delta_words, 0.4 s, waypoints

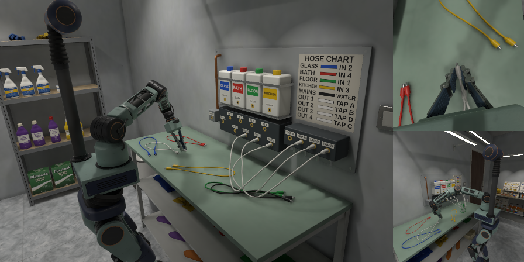R -127 640 1594, 35 88 -32, -67 0 -74, 14. Base. Camera 700, -2 32 95, 100 6 0

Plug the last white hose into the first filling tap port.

R right 79 up 40 near 40 tipnear 1 cw 1 tipright 1 close 7 B500500500
